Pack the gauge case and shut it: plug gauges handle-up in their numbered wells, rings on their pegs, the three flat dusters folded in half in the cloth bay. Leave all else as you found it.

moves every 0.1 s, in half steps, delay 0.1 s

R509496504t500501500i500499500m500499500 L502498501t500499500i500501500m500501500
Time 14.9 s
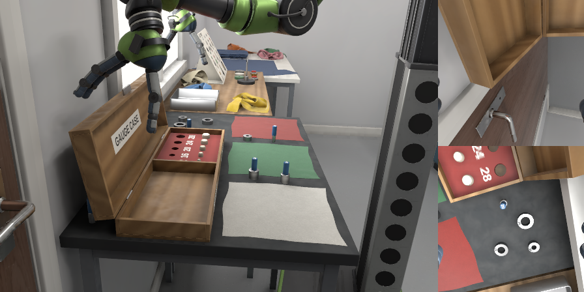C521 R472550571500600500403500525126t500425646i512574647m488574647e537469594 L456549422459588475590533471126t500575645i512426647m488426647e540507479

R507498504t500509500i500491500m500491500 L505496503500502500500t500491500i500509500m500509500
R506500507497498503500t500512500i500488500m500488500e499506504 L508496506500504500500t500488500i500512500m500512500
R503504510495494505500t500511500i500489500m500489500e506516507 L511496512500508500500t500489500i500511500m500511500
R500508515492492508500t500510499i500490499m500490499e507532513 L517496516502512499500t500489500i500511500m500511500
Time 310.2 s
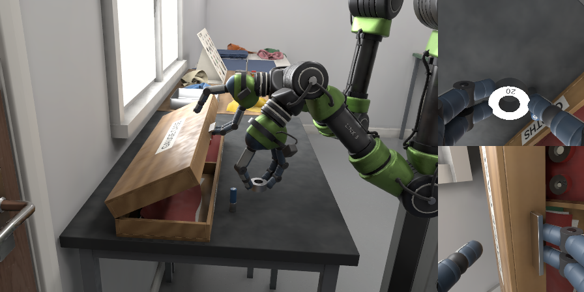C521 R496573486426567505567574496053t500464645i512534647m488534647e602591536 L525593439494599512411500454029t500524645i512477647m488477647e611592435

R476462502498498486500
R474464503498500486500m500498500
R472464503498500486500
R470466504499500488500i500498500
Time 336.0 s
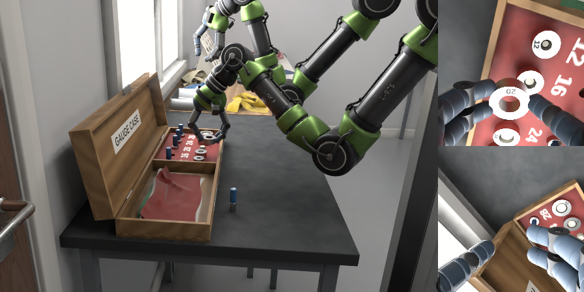C521 R489546572469595502577527443030t500476645i512523646m488523647e558575555 L496594511499599513401501487029t500524645i512478646m488477647e573582461

L483500544
L488502534500506500500
L490506525
L494512518
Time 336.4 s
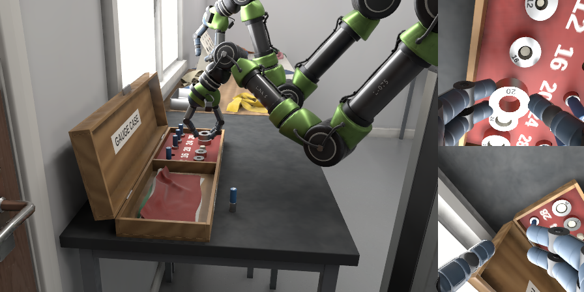C521 R489546572469595502577527443030t500476645i512523646m488523647e558575555 L492595520501599514400502490029t500524645i512478646m488477647e570579466

L497518511
L500522506
L501524502
L502522499
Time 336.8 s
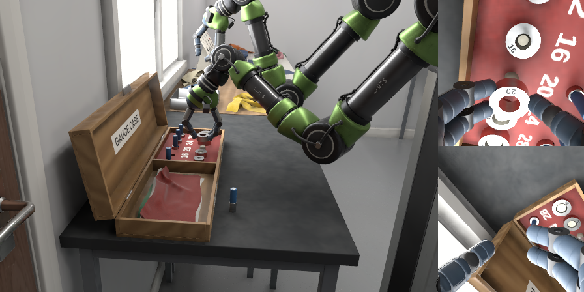C521 R489546572469595502577527443030t500476645i512523646m488523647e558575555 L491597522501599513400502491029t500524645i512478646m488477647e569578467

L501516498
hold
R501498498
L501500498
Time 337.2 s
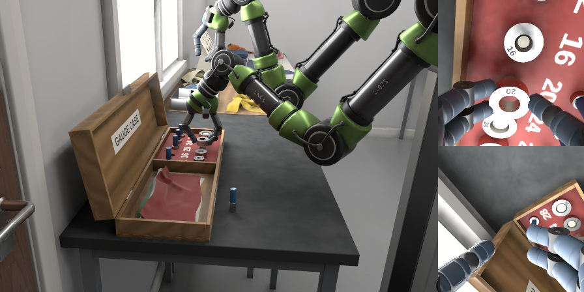C521 R489546572469595502577527443030t500476645i512523646m488523647e558575555 L491601522501599514400502491029t500524645i512478646m488477647e570579466

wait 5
R503496495 L503498495
hold
hold
hold
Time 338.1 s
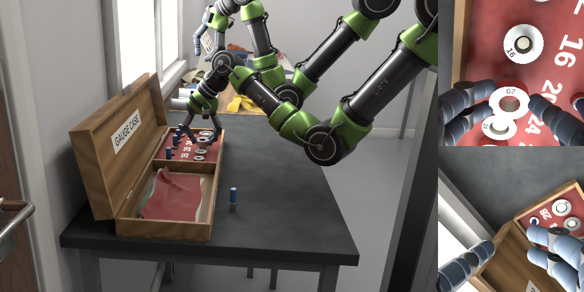C521 R489546572469595502577527443030t500476645i512523646m488523647e558575555 L491601522501599514400502491029t500524645i512478646m488477647e570579466

L501498498
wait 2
L501498498501500502500
L501500498
L503504497
L501506498501500502500
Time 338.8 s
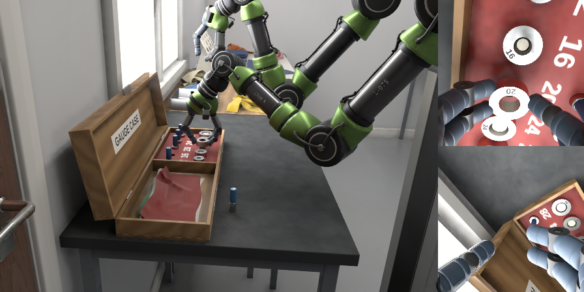C521 R489546572469595502577527443030t500476645i512523646m488523647e558575554 L491601522500599514400501491029t500524645i512478646m488477647e570579466

L501506498
L501506498
L501506498
L501508498
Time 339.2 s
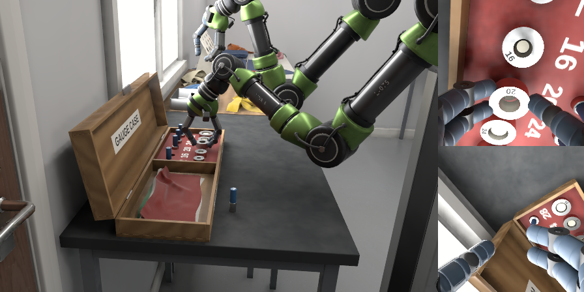C521 R489546572469595502577527443030t500476645i512523646m488523647e558575554 L491603522499599514400501491029t500524645i512478646m488477647e571580465

L501508498
L501508498
L501506498
L501504498
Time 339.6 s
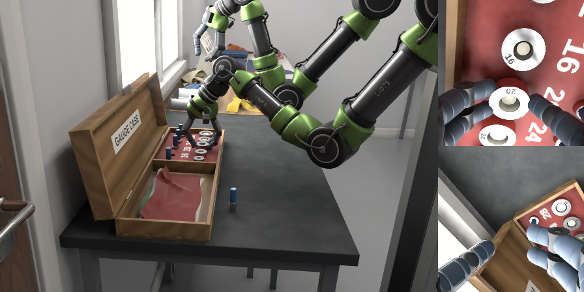C521 R489546572469595502577527443030t500476645i512523646m488523647e558575554 L491604522499599514400501491029t500524645i512478647m488477647e571580465

L501502498
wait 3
Lt500491497i500508498m500508498
Lt500498500i500501500m500501500
Lt500501500i500499500m500499500
